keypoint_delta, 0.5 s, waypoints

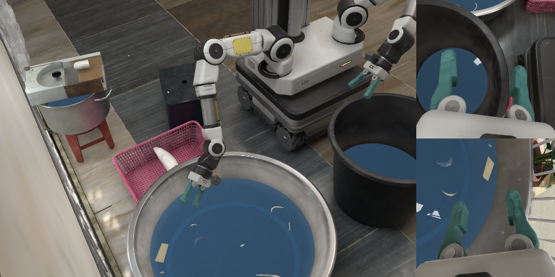R -156 1158 839, -46 54 -71, -51 -81 -29, 50. L 424 945 1099, -63 68 -38, -33 21 92, 72. Camera 1360, -6 72 69, 100 8 0

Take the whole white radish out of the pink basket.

R439429673551536521505524497 L500500501
